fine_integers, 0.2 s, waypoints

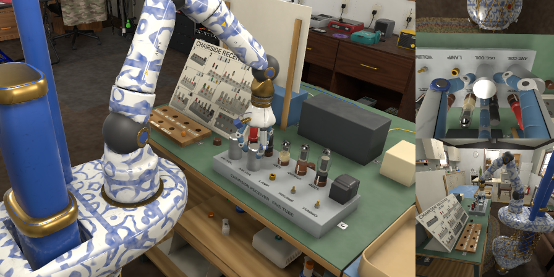R 423 -81 915, -2 0 -100, 49 87 -1, 37, tips 0 -28 146, 24 13 146, -22 13 145. Base. Camera -355 -711 1528, 59 63 -51, 74 -67 3
42332,-8051,91487,-7954,-30163,104,3735,0,-2761,14613,2409,1286,14589,-2176,1254,14493,0,0,0

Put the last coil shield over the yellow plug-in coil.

42366,-8009,92019,-7967,-30150,102,2249,0,-1093,13934,378,160,13680,-513,240,13730,14,-9,1
